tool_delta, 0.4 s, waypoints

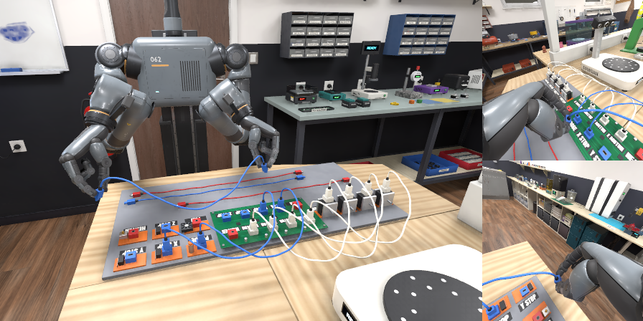R -308 289 506, 29 92 -26, -71 2 -71, 0, tips 14 34 123, 24 57 124, 6 45 63, -14 43 56. L 64 308 675, 0 87 -49, -100 -2 -3, 1, tips 15 -33 123, 24 -57 125, 6 -45 63, -14 -43 56. Base. Camera 444, 0 41 91, 100 1 0

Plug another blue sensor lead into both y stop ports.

R518529499500519521499t503511497i499490496m500500500r500500500 L513533524506517471499t504489496i499512495m500500500r500501500
